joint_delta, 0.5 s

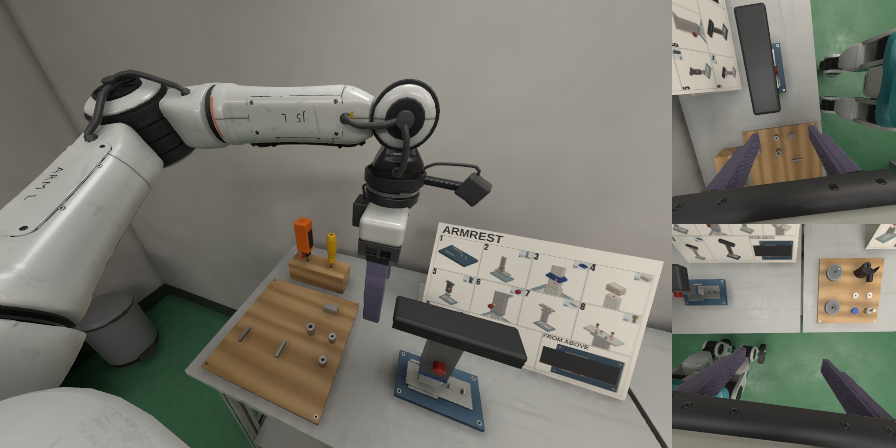R joints -8 115 31 111 -58 100 -148, 344 -375 331, 0 0 -100, 0 -100 0, 128. L joints 118 32 -97 105 -65 91 -9, 402 110 272, 0 0 -100, -99 -16 0, 82. Torso joints 376. Base. Head 30 32. Camera 148 44 557, 74 42 -53, 49 -87 0

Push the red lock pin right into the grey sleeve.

done
